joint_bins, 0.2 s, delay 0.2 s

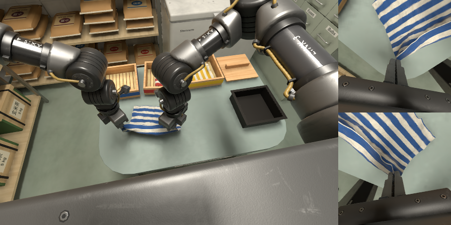R joints 93 6 -116 121 -67 -10 161, 370 -75 114, 0 -1 -100, 66 -75 1, 3. L joints 98 15 -122 119 -60 -7 134, 413 133 120, 0 0 -100, -83 -56 0, 2. Torso joints 807. Camera 115 -12 685, 48 -9 -87, -18 -98 0

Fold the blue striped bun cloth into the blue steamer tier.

128 128 128 128 128 127 128 0 127 128 128 128 128 127 128 0 128
